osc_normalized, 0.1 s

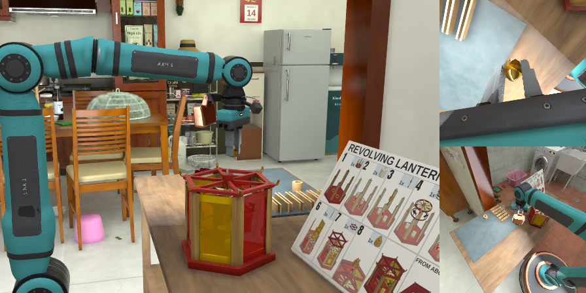R 598 -42 195, 0 1 -100, -79 -62 -1, 25. Camera 124 -1265 491, 33 92 -21, 94 -33 1

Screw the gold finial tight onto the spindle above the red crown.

[-0.062, -0.148, 0.038, 0.000, 0.001, 0.015, 0.99]
